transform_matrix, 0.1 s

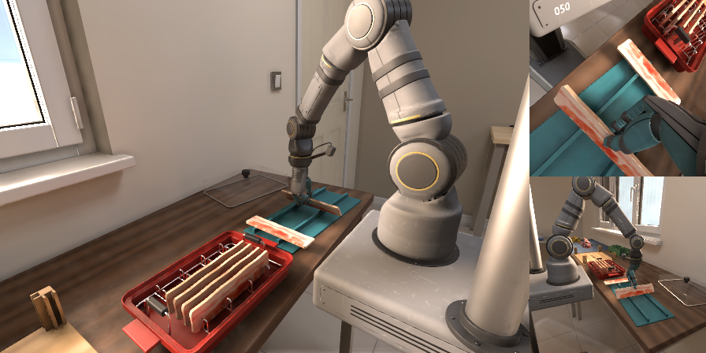R 366 -126 55, -2 -57 -82, 4 82 -57, 3, tips 13 28 105, 18 44 106, 3 44 106. Base. Camera -16 537 410, 60 -73 -34, -78 -62 -3
matrix: -0.999 0.037 -0.024 0.366 0.044 0.819 -0.573 -0.126 -0.001 -0.573 -0.820 0.055; gripper: 0.003; thumb: 0.013 0.028 0.105; index: 0.018 0.044 0.106; middle: 0.003 0.044 0.106
base: 0.000 0.000 0.000

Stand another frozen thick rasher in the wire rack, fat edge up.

matrix: -0.994 0.090 -0.055 0.370 0.105 0.830 -0.548 -0.115 -0.004 -0.551 -0.835 0.084; gripper: 0.000; thumb: 0.014 0.039 0.101; index: 0.018 0.039 0.103; middle: 0.003 0.040 0.104
